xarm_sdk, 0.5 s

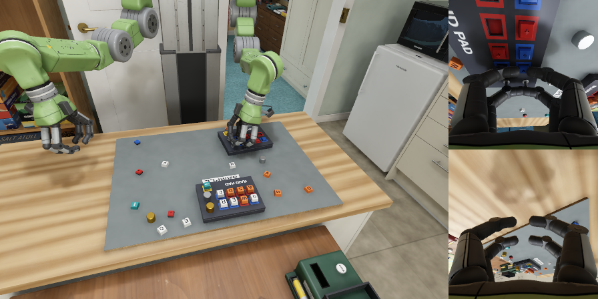R 507 -370 96, 11 22 -97, -89 46 0, 17, tips 18 -17 130, 18 17 130, -18 16 131, -18 -16 130. L 478 87 38, 10 -30 -95, 99 16 6, 9, tips 18 12 131, 18 -13 131, -18 -5 130, -18 5 130. Base. Camera 1118 -108 546, -76 18 -63, 20 98 4
right.set_servo_cartesian([507.2, -370.2, 95.6, 179.7, 14.1, -117.5])
right.set_gripper_position(117)
right.move_thumb(18.1, -16.7, 130.2)
right.move_index(18.4, 16.6, 130.4)
right.move_middle(-18.4, 16.1, 130.7)
right.move_ring(-18.4, -16.4, 130.5)
left.set_servo_cartesian([478.2, 87.2, 37.8, 176.6, 18.0, 98.0])
left.set_gripper_position(58)
left.move_thumb(18.4, 11.7, 130.9)
left.move_index(18.4, -12.9, 130.5)
left.move_middle(-18.4, -5.0, 130.2)
left.move_ring(-18.4, 4.8, 129.9)
base.move(0.0, 0.0, 0.0)

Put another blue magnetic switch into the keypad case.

right.set_servo_cartesian([501.2, -358.1, 93.8, 179.9, 14.2, -128.0])
right.set_gripper_position(119)
right.move_index(18.4, 16.7, 130.3)
right.move_middle(-18.4, 16.2, 130.6)
right.move_ring(-18.4, -16.4, 130.9)
left.set_servo_cartesian([480.3, 86.3, 37.3, 176.5, 18.5, 98.0])
left.set_gripper_position(38)
left.move_thumb(18.4, 12.0, 130.6)
left.move_index(18.4, -13.0, 130.8)
left.move_middle(-18.4, -5.0, 130.3)
base.move(0.2, 0.0, 0.0)
